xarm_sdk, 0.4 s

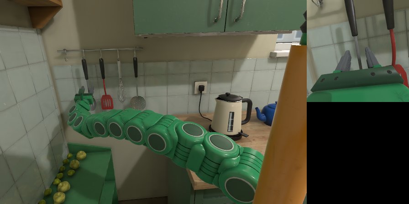R 813 660 246, 92 0 39, 0 -100 0, 45. Camera -212 335 513, 94 -7 -35, -8 -100 -3
arm.set_servo_cartesian([813.4, 660.3, 245.7, 0.2, -67.1, 179.6])
arm.set_gripper_position(406)

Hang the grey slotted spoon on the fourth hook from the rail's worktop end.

arm.set_servo_cartesian([773.0, 659.2, 259.9, -0.2, -76.3, 180.0])
